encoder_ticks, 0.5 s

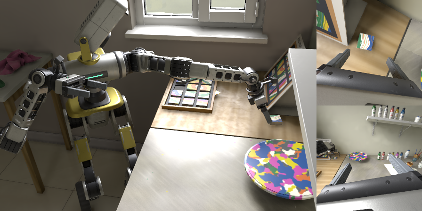R joints 63 31 -24 130 -122 68 9, 432 -43 372, 65 76 -7, 74 -60 31, 110. L joints 105 16 109 66 72 51 -12, 437 676 66, 16 40 -90, 93 -38 -1, 107. Torso joints 260. Base. Camera 1419 -150 946, -79 26 -56, 35 94 -6
2768,2404,1776,3532,665,2822,2147,110,3237,2232,3285,2800,2868,2623,1917,107,260,0,0,2048

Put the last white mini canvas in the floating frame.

2768,2405,1777,3532,665,2822,2147,110,3154,2359,3282,2562,2854,2657,2020,107,260,0,0,2048
